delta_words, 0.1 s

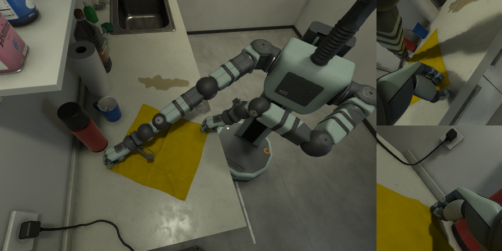R -261 742 222, -46 83 -31, -70 -56 -44, 0, tips 12 38 103, 20 40 105, 3 40 105, -10 39 102. L 153 742 409, -3 100 0, 100 3 0, 28, tips 13 -19 105, 18 -60 105, 3 -60 105, -10 -60 102. Camera 755, 6 87 49, 100 -7 0

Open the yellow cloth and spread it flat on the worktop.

R left 1 down 1t502511496i497492497m501496498r500500500 L left 1 down 2 tipaway 0 close 2t500497500i500500500m500500500r500500500
